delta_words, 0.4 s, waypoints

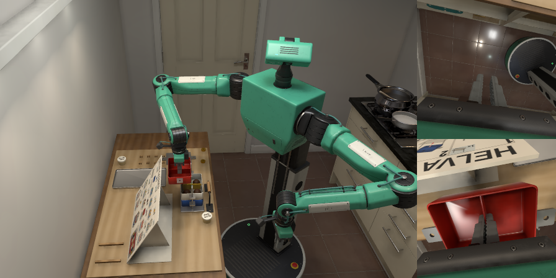R -118 1091 1283, 0 100 0, -9 0 100, 2. L 288 1066 841, 0 100 0, -8 0 100, 14. Base. Camera 1308, 1 57 82, 100 -2 0

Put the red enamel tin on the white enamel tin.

R left 5 down 24 away 18 cw 1 close 2 L down 1 near 1 tipaway 0 B500500500
